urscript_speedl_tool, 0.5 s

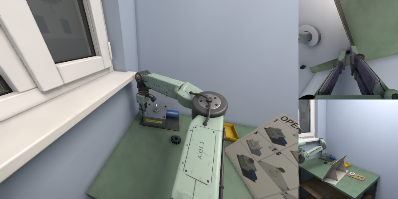R -34 432 552, 0 100 -1, -54 -1 -84, 9. Base. Camera 536, 0 51 86, 100 0 0

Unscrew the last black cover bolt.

speedl(in_tool([0.004, 0.010, -0.001, 0.00, 0.01, -1.71]), a=5)
rq_move(240)
set_base([0.000, 0.000, 0.000])
